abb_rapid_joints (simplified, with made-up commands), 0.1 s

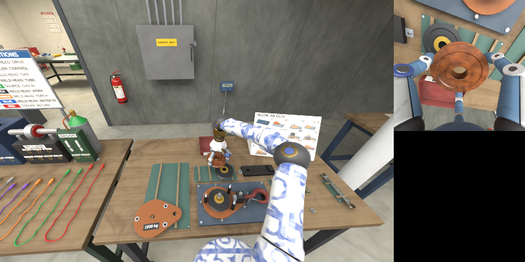R joints 34 61 70 80 -57 77 -43, 604 33 112, 0 1 -100, 17 98 1, 101, tips 0 -58 147, 51 29 147, -52 28 147. Torso joints 576. Base. Camera 28 150 743, 80 0 -60, -1 -100 0
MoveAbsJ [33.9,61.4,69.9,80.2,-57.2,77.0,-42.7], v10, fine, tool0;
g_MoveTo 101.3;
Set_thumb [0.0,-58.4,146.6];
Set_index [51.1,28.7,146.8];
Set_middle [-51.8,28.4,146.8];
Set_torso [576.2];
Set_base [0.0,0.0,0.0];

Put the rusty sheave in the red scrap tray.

MoveAbsJ [28.6,65.3,68.7,68.3,-60.2,77.6,-41.2], v500, fine, tool0;
g_MoveTo 86.6;
Set_thumb [0.0,-22.7,140.8];
Set_index [3.1,3.7,132.8];
Set_middle [-3.7,3.4,132.8];
Set_torso [577.6];
